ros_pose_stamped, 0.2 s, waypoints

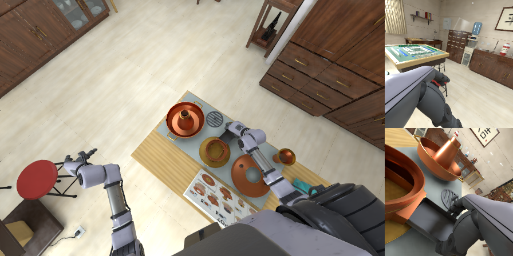R 350 -360 56, 5 -12 -99, 94 34 1, 62, tips 16 8 125, 24 85 125, 5 85 125, -12 43 56, -28 40 51. L 508 427 255, 69 -2 -72, -6 -100 -3, 96, tips 15 12 123, 26 -105 124, 5 -106 125, -16 -106 122, -40 -102 103. Base. Camera 208 -21 954, 29 -12 -95, -40 -92 0
right_pose: {position: {x: 0.3502, y: -0.3603, z: 0.0563}, orientation: {x: 0.572, y: 0.817, z: -0.032, w: 0.056}}
right_gripper: {position: 0.0618}
right_thumb: {thumb_x: 0.0161, thumb_y: 0.0084, thumb_z: 0.1246}
right_index: {index_x: 0.0240, index_y: 0.0853, index_z: 0.1254}
right_middle: {middle_x: 0.0050, middle_y: 0.0852, middle_z: 0.1250}
right_ring: {ring_x: -0.0118, ring_y: 0.0427, ring_z: 0.0557}
right_little: {little_x: -0.0278, little_y: 0.0402, little_z: 0.0512}
left_pose: {position: {x: 0.5075, y: 0.4271, z: 0.2551}, orientation: {x: -0.927, y: 0.033, z: -0.373, w: 0.002}}
left_gripper: {position: 0.0960}
left_thumb: {thumb_x: 0.0150, thumb_y: 0.0120, thumb_z: 0.1231}
left_index: {index_x: 0.0259, index_y: -0.1054, index_z: 0.1244}
left_middle: {middle_x: 0.0050, middle_y: -0.1062, middle_z: 0.1253}
left_ring: {ring_x: -0.0161, ring_y: -0.1064, ring_z: 0.1217}
left_little: {little_x: -0.0397, little_y: -0.1020, little_z: 0.1032}
base: {forward: 0.0000, left: 0.0000, turn_left: 0.000}

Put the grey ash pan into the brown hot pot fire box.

right_pose: {position: {x: 0.3514, y: -0.3503, z: 0.0546}, orientation: {x: 0.543, y: 0.837, z: -0.032, w: 0.053}}
right_gripper: {position: 0.0468}
right_thumb: {thumb_x: 0.0177, thumb_y: 0.0443, thumb_z: 0.1171}
right_index: {index_x: 0.0225, index_y: 0.0654, index_z: 0.1233}
right_middle: {middle_x: 0.0050, middle_y: 0.0679, middle_z: 0.1212}
right_ring: {ring_x: -0.0116, ring_y: 0.0423, ring_z: 0.0559}
right_little: {little_x: -0.0274, little_y: 0.0396, little_z: 0.0507}
left_pose: {position: {x: 0.5071, y: 0.4271, z: 0.2550}, orientation: {x: -0.927, y: 0.033, z: -0.373, w: 0.002}}
base: {forward: 0.0001, left: 0.0001, turn_left: 0.000}
